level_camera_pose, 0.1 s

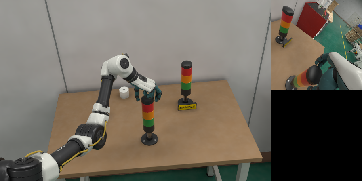R -7 939 1145, 0 100 0, 100 0 -1, 65, tips 15 7 125, 24 88 126, 6 87 125, -10 40 64, -21 39 58. Base. Camera 2021, -4 61 79, 100 6 0
R498735536500600500600500499065t500500500i500500500m500500500r500500500l500500500 B500500500

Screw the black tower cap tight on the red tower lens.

R498735536500600500589500546065t500499500r500499500
